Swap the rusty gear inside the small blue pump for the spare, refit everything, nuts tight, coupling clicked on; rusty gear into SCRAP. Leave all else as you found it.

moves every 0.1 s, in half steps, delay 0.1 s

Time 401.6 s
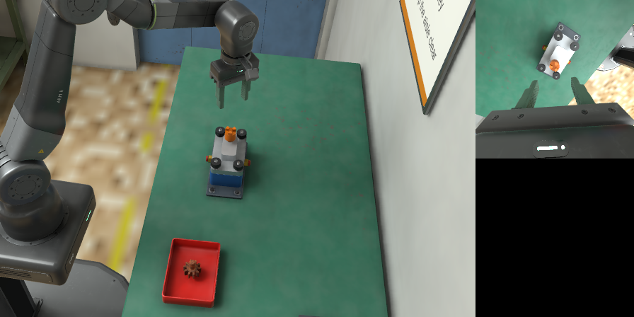C548 R512731507500600500413500450060e434635473

done
